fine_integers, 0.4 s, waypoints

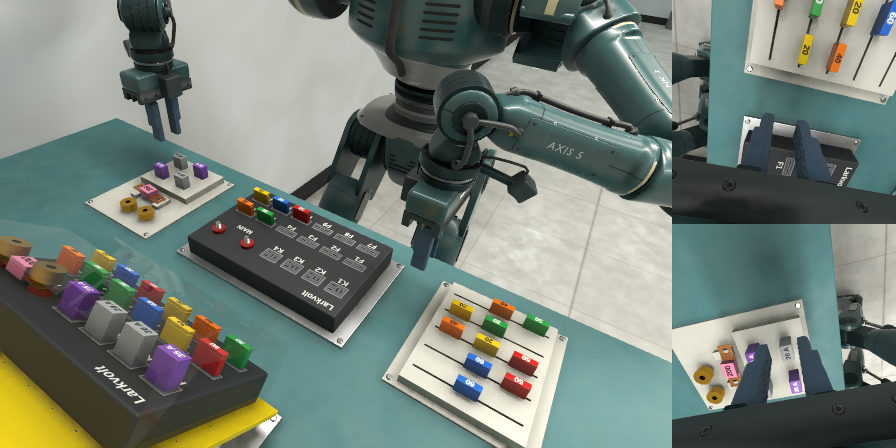R 349 -351 888, 0 0 -100, -100 0 0, 28. L 379 195 891, 1 -1 -100, 100 0 1, 22. Base. Camera 815 303 1265, -68 -39 -61, -54 84 7
34904,-35129,88808,22170,-22202,-5,2779,37896,19510,89051,22176,22120,-20,2182,0,0,0

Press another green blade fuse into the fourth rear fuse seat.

34881,-35110,88776,22165,-22195,5,2779,38599,30551,87794,22201,22145,-3,2182,1,0,0
